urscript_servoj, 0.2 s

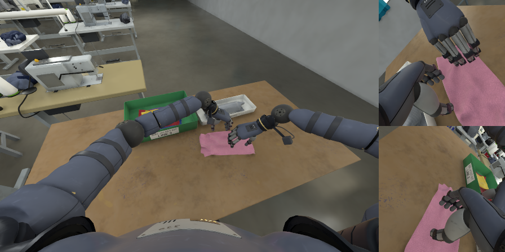R joints 76 66 -98 103 119 -54 -75, 433 -246 76, 0 2 -100, -7 100 2, 58, tips 15 11 125, 21 83 126, 4 83 126, -13 84 122, -28 86 110. L joints 62 -1 -72 63 76 -59 -32, 531 -166 75, 0 -2 -100, -7 100 -2, 58, tips 15 -10 125, 21 -83 125, 4 -83 126, -13 -83 122, -28 -86 109. Torso joints 714. Base. Head 0 52. Camera 125 -1 618, 61 0 -79, 0 -100 0
servoj([1.3230, 1.1587, -1.7134, 1.7932, 2.0691, -0.9378, -1.3015]) # right
rq_move(101) # right
set_thumb([0.015, 0.011, 0.125]) # right
set_index([0.021, 0.083, 0.126]) # right
set_middle([0.004, 0.083, 0.126]) # right
set_ring([-0.013, 0.084, 0.122]) # right
set_little([-0.028, 0.086, 0.110]) # right
servoj([1.0903, -0.0166, -1.2635, 1.1045, 1.3346, -1.0244, -0.5501]) # left
rq_move(101) # left
set_thumb([0.015, -0.010, 0.125]) # left
set_index([0.021, -0.083, 0.125]) # left
set_middle([0.004, -0.083, 0.126]) # left
set_ring([-0.013, -0.083, 0.122]) # left
set_little([-0.028, -0.086, 0.109]) # left
set_torso([0.714])
set_base([0.000, 0.000, 0.0000])
set_head([-0.0017, 0.9088])

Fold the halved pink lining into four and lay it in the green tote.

servoj([1.3067, 1.1178, -1.7254, 1.7917, 2.0462, -0.8960, -1.2729]) # right
rq_move(100) # right
set_thumb([0.015, 0.010, 0.125]) # right
set_index([0.021, 0.084, 0.126]) # right
set_middle([0.004, 0.084, 0.126]) # right
servoj([1.1261, -0.0671, -1.3434, 1.0099, 1.4062, -0.9575, -0.5784]) # left
rq_move(100) # left
set_ring([-0.013, -0.084, 0.122]) # left
set_little([-0.028, -0.085, 0.109]) # left
set_base([0.000, 0.000, 0.0003])
